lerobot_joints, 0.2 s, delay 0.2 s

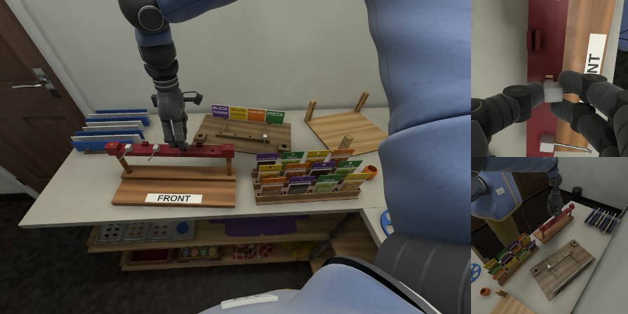R joints 121 23 -110 118 -69 23 24, 627 -11 215, -2 0 -100, -94 34 2, 8, tips 0 -15 176, 15 18 178, -15 12 177. Torso joints 639. Base. Camera 132 -29 634, 64 -21 -73, -32 -95 0
{"j1.pos": 121.5, "j2.pos": 22.5, "j3.pos": -110.3, "j4.pos": 118.1, "j5.pos": -69.4, "j6.pos": 22.7, "j7.pos": 24.3, "grip.pos": 5, "thumb_x.pos": 0.0, "thumb_y.pos": -15.3, "thumb_z.pos": 176.0, "index_x.pos": 15.2, "index_y.pos": 17.7, "index_z.pos": 178.3, "middle_x.pos": -15.2, "middle_y.pos": 11.8, "middle_z.pos": 176.5, "t1.pos": 639.3, "forward.pos": 0.0, "left.pos": 0.0, "turn_left.pos": 0.0}

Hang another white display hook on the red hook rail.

{"j1.pos": 120.9, "j2.pos": 22.2, "j3.pos": -110.3, "j4.pos": 117.3, "j5.pos": -70.0, "j6.pos": 23.7, "j7.pos": 26.5, "grip.pos": 0, "thumb_x.pos": 0.0, "thumb_y.pos": -4.8, "thumb_z.pos": 172.0, "index_x.pos": 15.2, "index_y.pos": 3.8, "index_z.pos": 173.3, "middle_x.pos": -15.2, "middle_y.pos": 9.7, "middle_z.pos": 176.4, "t1.pos": 639.3, "forward.pos": 0.0, "left.pos": 0.0, "turn_left.pos": 0.0}
